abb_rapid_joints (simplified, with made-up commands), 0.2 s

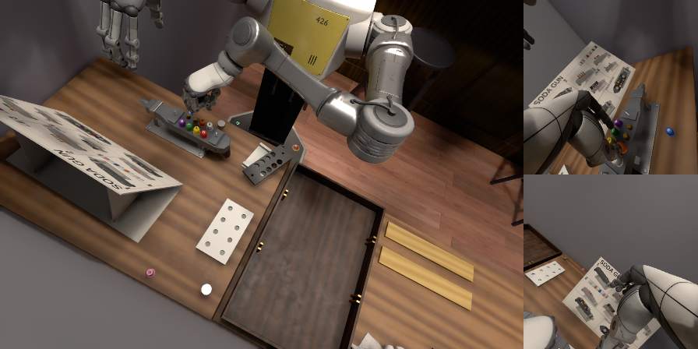R joints 89 81 -42 109 -91 98 -130, 515 -257 374, 0 0 -100, 100 0 0, 104, tips 9 -10 133, 25 112 135, 7 113 135, -11 113 131. L joints 96 24 -79 128 51 -78 83, 450 -178 154, 9 1 -100, -69 72 -6, 17, tips 15 -26 134, 17 -73 135, 7 -46 74, -11 -44 67. Torso joints 655. Base. Camera 882 40 766, -46 1 -89, -34 92 19
T_ROB_R: MoveAbsJ [89.3,80.5,-41.6,109.3,-91.0,98.4,-130.0], v10, fine, tool0;
T_ROB_R: g_MoveTo 103.7;
T_ROB_R: Set_thumb [8.8,-10.0,133.1];
T_ROB_R: Set_index [24.9,112.3,134.9];
T_ROB_R: Set_middle [6.5,112.7,135.3];
T_ROB_R: Set_ring [-11.4,113.1,131.3];
T_ROB_L: MoveAbsJ [95.8,24.2,-79.3,128.1,51.0,-77.5,83.0], v10, fine, tool0;
T_ROB_L: g_MoveTo 16.9;
T_ROB_L: Set_thumb [14.6,-26.5,133.9];
T_ROB_L: Set_index [16.8,-72.9,135.4];
T_ROB_L: Set_middle [7.2,-46.2,73.6];
T_ROB_L: Set_ring [-10.6,-43.8,67.2];
Set_torso [654.6];
Set_base [0.0,0.0,0.0];

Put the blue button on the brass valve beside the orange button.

T_ROB_R: MoveAbsJ [89.4,80.4,-41.6,109.2,-91.0,98.4,-130.1], v20, fine, tool0;
T_ROB_L: MoveAbsJ [100.6,17.9,-80.8,126.7,51.7,-79.2,80.0], v300, fine, tool0;
T_ROB_L: g_MoveTo 14.5;
T_ROB_L: Set_thumb [14.9,-28.9,134.4];
T_ROB_L: Set_index [16.8,-73.1,134.9];
T_ROB_L: Set_middle [7.2,-45.9,78.0];
T_ROB_L: Set_ring [-11.2,-43.3,70.5];
Set_torso [653.8];
Set_base [0.2,0.0,0.0];
